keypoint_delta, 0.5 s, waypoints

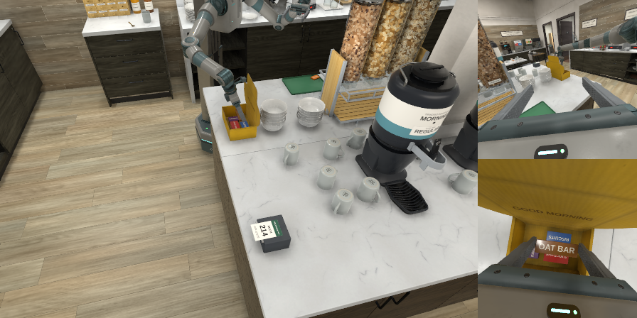R 14 999 1390, 33 94 10, 23 2 -97, 108. L 380 734 2156, -43 18 -88, -90 -3 44, 128. Base. Camera 1110, 0 70 71, 100 0 0

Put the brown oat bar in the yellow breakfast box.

R509502500503504490499498498 L499500501499499499499498499 B500500500
